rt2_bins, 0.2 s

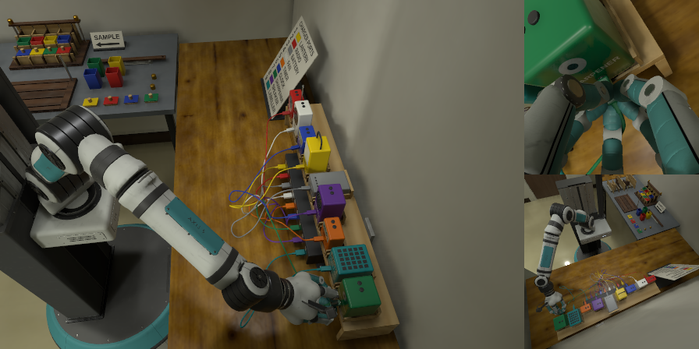R 702 -390 109, 75 0 -67, -67 0 -75, 9, tips 0 -9 145, 10 -1 146, 7 12 148, -8 13 148, -13 -1 146. Base. Camera 510 -632 906, 9 62 -78, 99 -13 1

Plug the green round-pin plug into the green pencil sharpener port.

0 128 129 128 128 128 128 255 128 128 128 128 128 128 128 128 128 128 128 128 128 128 128 128 128 128
